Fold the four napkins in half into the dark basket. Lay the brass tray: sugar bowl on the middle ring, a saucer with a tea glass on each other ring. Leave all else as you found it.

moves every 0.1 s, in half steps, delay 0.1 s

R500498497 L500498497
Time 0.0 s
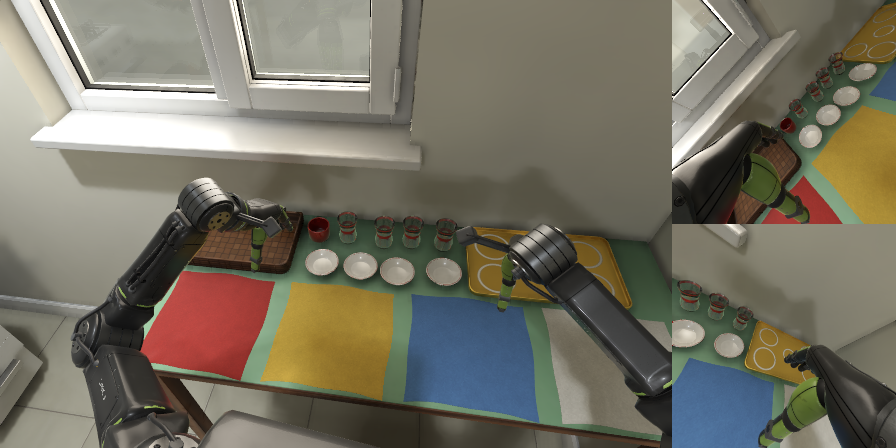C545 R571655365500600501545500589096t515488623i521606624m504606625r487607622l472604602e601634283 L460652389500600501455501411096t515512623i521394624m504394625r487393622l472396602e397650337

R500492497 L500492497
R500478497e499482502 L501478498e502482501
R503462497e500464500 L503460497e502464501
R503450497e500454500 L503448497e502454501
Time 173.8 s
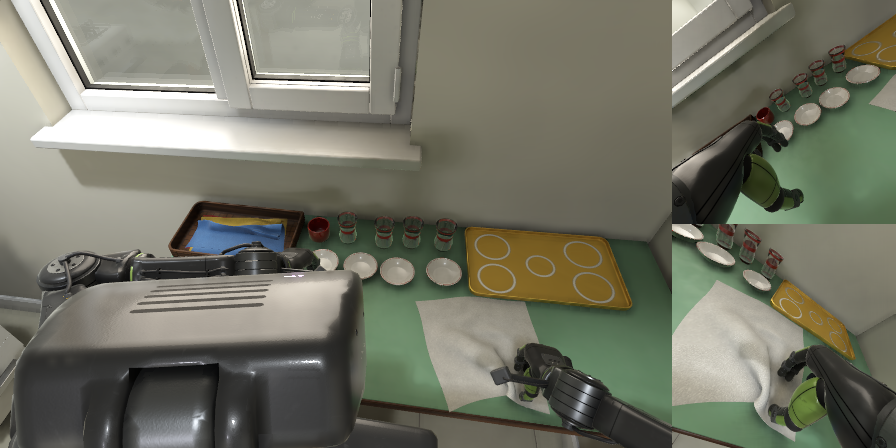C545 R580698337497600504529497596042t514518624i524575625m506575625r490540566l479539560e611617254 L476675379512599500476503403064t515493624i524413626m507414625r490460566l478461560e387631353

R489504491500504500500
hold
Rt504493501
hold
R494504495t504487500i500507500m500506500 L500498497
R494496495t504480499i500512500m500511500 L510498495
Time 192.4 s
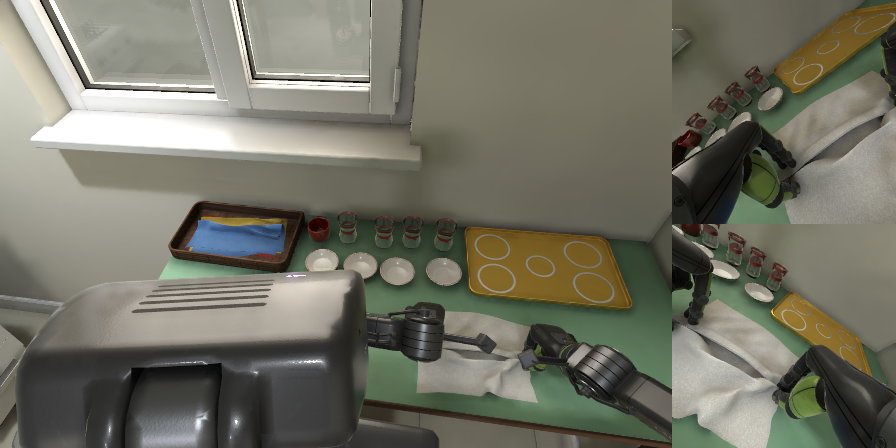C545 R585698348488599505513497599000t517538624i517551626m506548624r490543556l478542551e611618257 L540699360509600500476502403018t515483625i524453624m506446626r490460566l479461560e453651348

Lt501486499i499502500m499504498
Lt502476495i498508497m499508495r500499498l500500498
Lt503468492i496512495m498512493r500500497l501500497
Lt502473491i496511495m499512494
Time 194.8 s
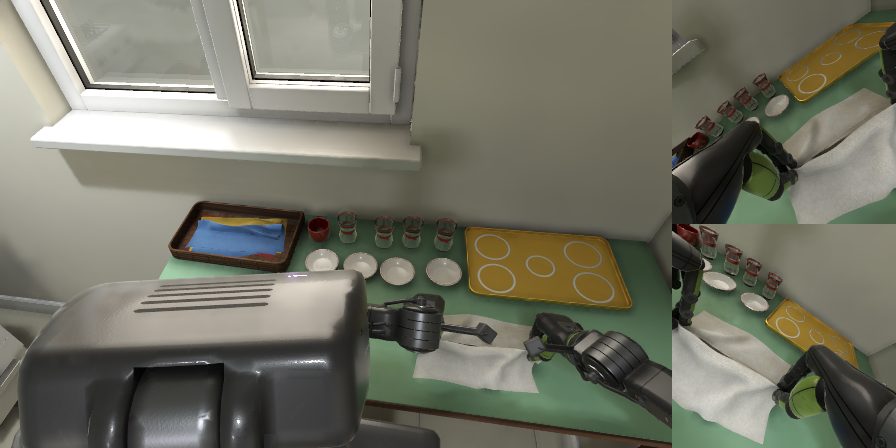C545 R586689348488599505513497599000t517538624i517551626m505547624r490543556l478542551e611616255 L539689359512599499477502403000t518469624i525455624m506456624r490457556l478458551e452648351

R497484500 L497482497
R499488502
R498494499
hold
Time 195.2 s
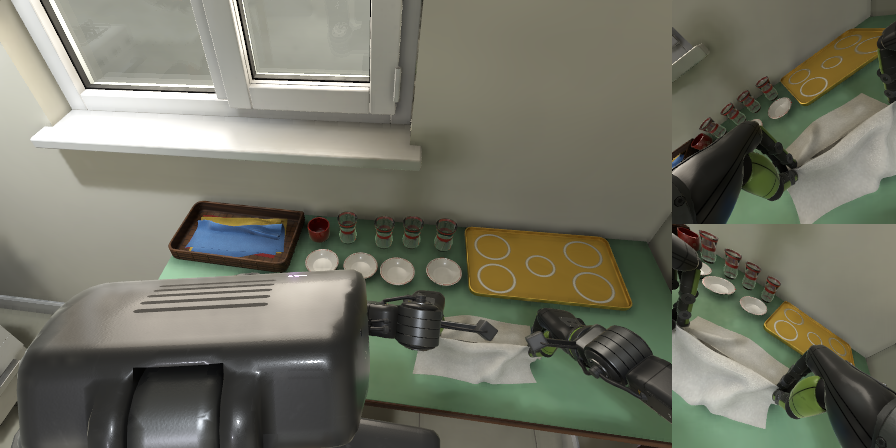C545 R586687349488599505513497599000t517538624i517551626m505547624r490543556l478542551e611615254 L539687359512599500477503403000t518469624i525455624m506456624r490457556l478458551e452647351

L498496499
hold
hold
hold
R498486499 L498488499e503486505
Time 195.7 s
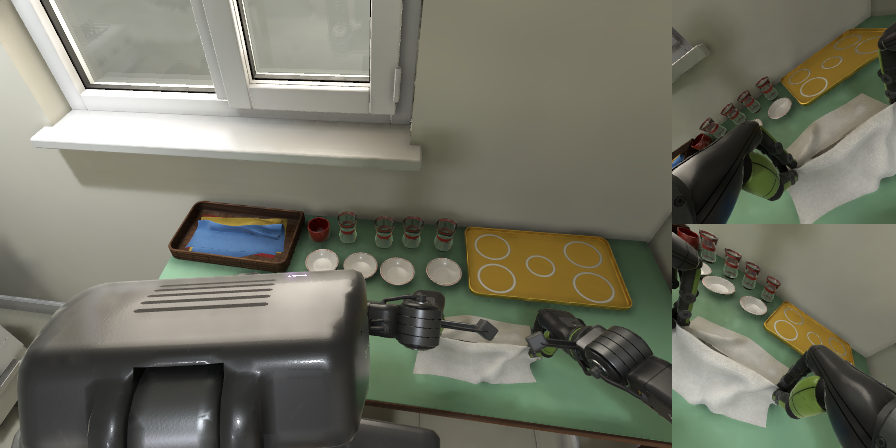C545 R586687348488599504513497599000t517538624i517551626m505547624r490543556l478542551e611615254 L539687359512599500477503403000t518469624i525455624m506456624r490457556l478458551e452647351

R497476500 L497476497e502472513
R497466500 L497466497e504464514
R497460500 L496462499e502466513
R497456503 L497458500498500499500e504460514
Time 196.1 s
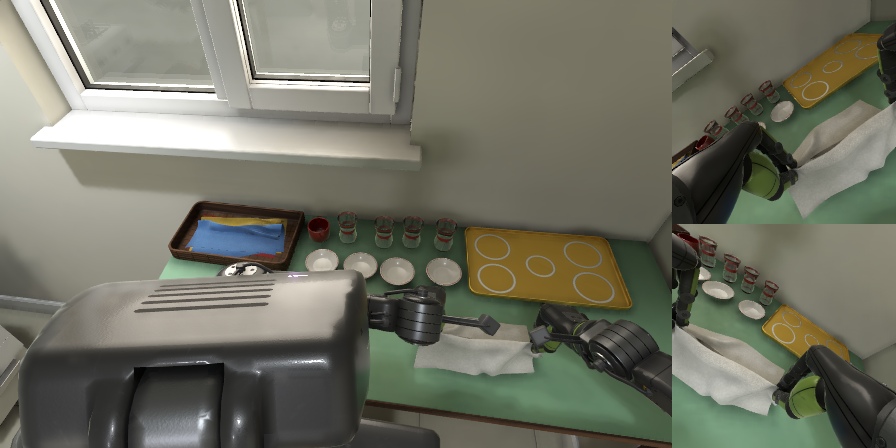C545 R586681349488599504513497599000t517538624i517551626m505547624r490543556l478542551e611614253 L539682359512599500477503403000t518469624i525455624m506456624r490457556l478458551e452642354

R499456504 L496454499e502452515
R499452504 L496452499e504446514
R498452506 L494454500e502446513
R496454507 L493454502503500500500e503458508
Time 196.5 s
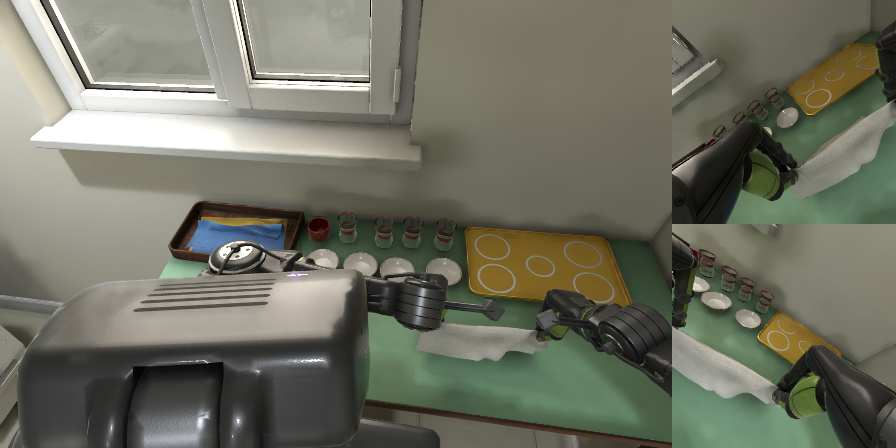C545 R586672350488599504513497599000t517538624i517551626m505547624r490543556l478542551e611613252 L538672359513599499477502403000t518469624i525455624m506456624r490457556l478458551e452632357

R492456509503500500500 L492456503e502458507
R487458512504500498500 L486458509504500498500e491450511
R483460517504500498500 L481460515504500498500e482458511
R476464521506500500500 L477462520504500498500
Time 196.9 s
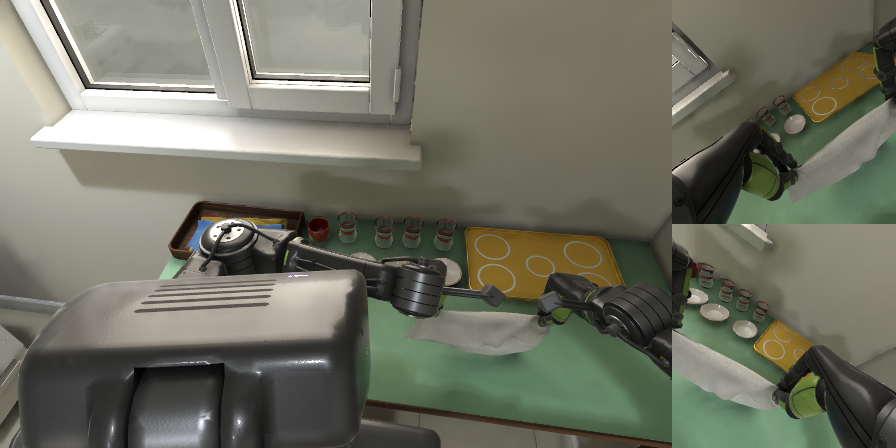C545 R584663352489599506513495599000t517538624i517551626m505547624r490543556l478542551e611613253 L536663361513599502477505403000t518469624i525455624m506456624r490457556l478458551e451622359

R473466524506500500500 L475466523506500500500
R475470523506500500500 L473472524506500500500
R476474521 L476476524504500498500
R477480517503500500500 L480480520
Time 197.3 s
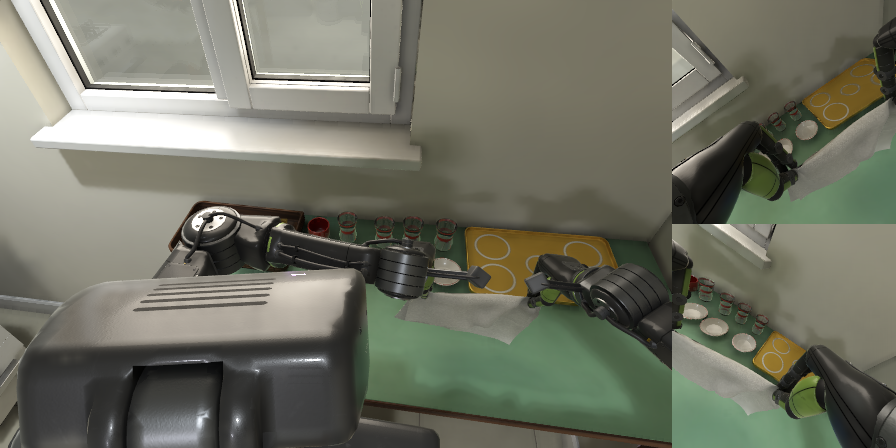C545 R579657358489599510513491599000t517538624i517551626m505547624r490543556l478542551e612614258 L531657366514599506477509403000t518469624i525455624m506456624r490457556l478458551e446617361

R480484514504500498500 L482484514503500500500
R488490508 L489490506
hold
hold
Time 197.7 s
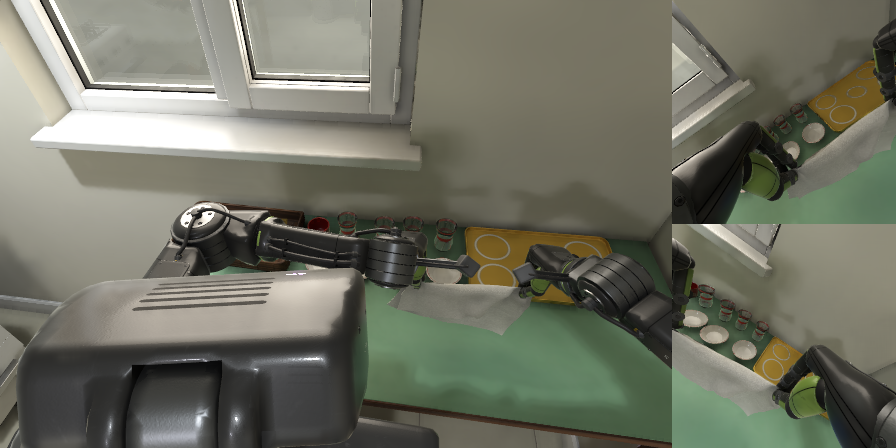C545 R576654360490599512513489599000t517538624i517551626m505547624r490543556l478542551e612615262 L529654369514599507477510403000t518469624i525455624m506456624r490457556l478458551e442616362

hold
hold
hold
hold
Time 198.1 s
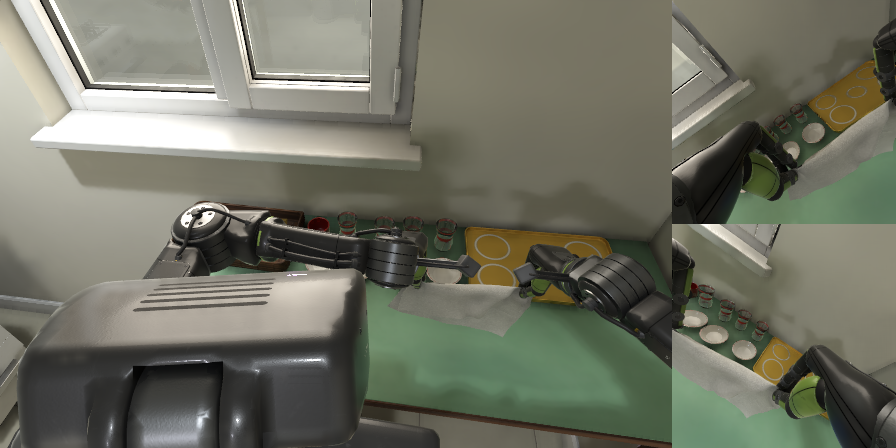C545 R577654360489599512513489599000t517538624i517551626m505547624r490543556l478542551e612615262 L529654369514599507477510403000t518469624i525455624m506456624r490457556l478458551e442616362

hold
hold
hold
hold
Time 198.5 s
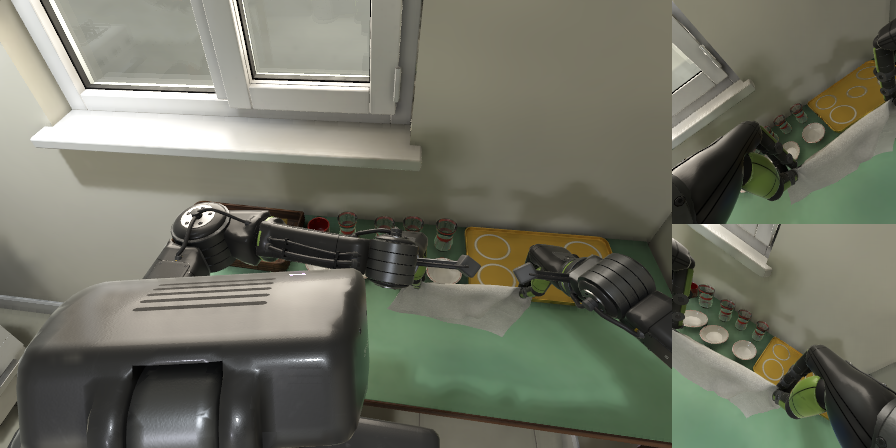C545 R577654360489599512513489599000t517538624i517551626m505547624r490543556l478542551e612615262 L529654369514599507477510403000t518469624i525455624m506456624r490457556l478458551e442616362

hold
hold
B500501500
B500508500
B500520500
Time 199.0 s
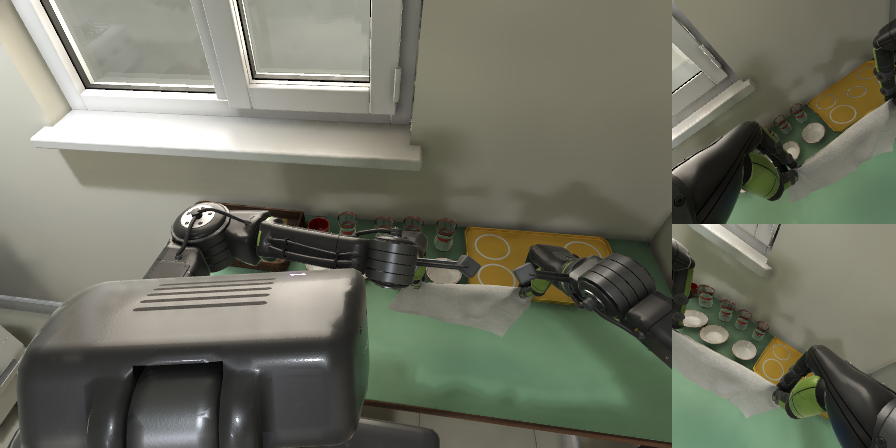C545 R576654360489599512513489599000t517538624i517551626m505547624r490543556l478542551e612615262 L529654369514599507477510403000t518469624i525455624m506456624r490457556l478458551e442616362

B500535500
B500547500
L486496501 B501556500
B501559500
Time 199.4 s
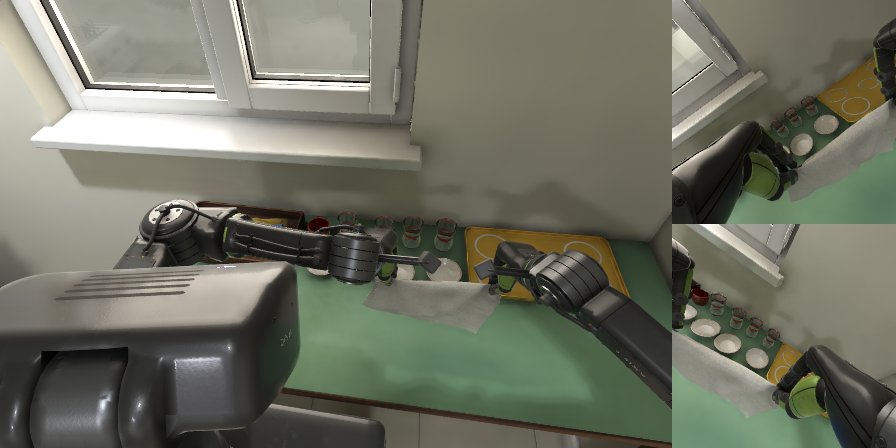C545 R560654363489599512513489599000t517538624i517551626m505547624r490543556l478542551e598615265 L512654372514599507477510403000t518469624i525455624m506456624r490457556l478458551e427616365

B500559500
B500554500
B500546500
B500534500
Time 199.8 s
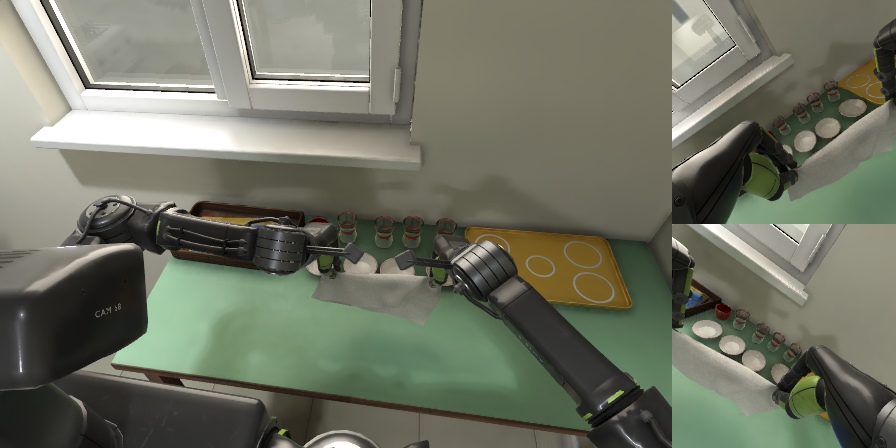C545 R535654368490599512513489599000t517538624i517551626m505547624r490543556l478542551e573615269 L487654377514599507477510403000t518469624i525455624m506456624r490457556l478458551e403616370

B500521501
hold
hold
hold
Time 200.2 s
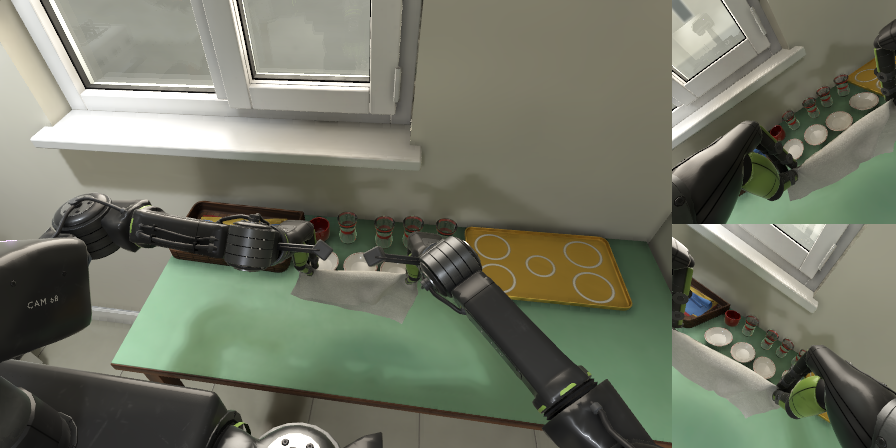C545 R527654370490599512513489599000t517538624i517551626m505547624r490543556l478542551e563615271 L479654379514599507477510403000t518469624i525455624m506456624r490457556l478458551e393616371

hold
R490494499500500500500
hold
hold
